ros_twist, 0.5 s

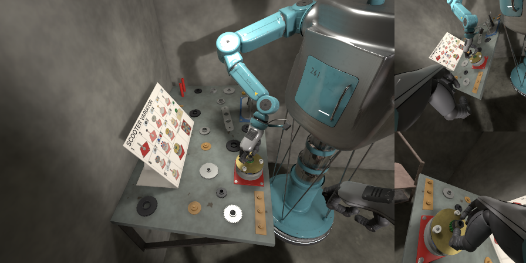R 393 5 102, 0 0 -100, 94 34 0, 15, tips 17 26 107, 17 68 108, 7 43 73. L 373 350 283, 0 0 -100, -42 91 0, 14, tips 17 -27 106, 17 -68 108, 6 -44 74. Base. Camera 692 438 757, -18 -71 -69, -93 35 -12

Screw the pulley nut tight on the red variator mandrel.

right_twist: {linear: {x: -0.001, y: 0.006, z: -0.002}, angular: {x: 0.00, y: 0.00, z: 1.88}}
right_gripper: {position: 0.015}
right_thumb: {thumb_x: 0.000, thumb_y: 0.000, thumb_z: 0.000}
right_index: {index_x: 0.000, index_y: 0.000, index_z: 0.000}
right_middle: {middle_x: 0.000, middle_y: 0.000, middle_z: 0.002}
left_twist: {linear: {x: 0.000, y: 0.000, z: 0.000}, angular: {x: 0.00, y: 0.00, z: 0.00}}
left_gripper: {position: 0.015}
left_thumb: {thumb_x: 0.000, thumb_y: 0.000, thumb_z: 0.000}
left_index: {index_x: 0.000, index_y: 0.000, index_z: 0.000}
left_middle: {middle_x: 0.000, middle_y: 0.000, middle_z: 0.000}
cmd_vel: {linear: {x: 0.000, y: 0.000}, angular: {z: 0.000}}
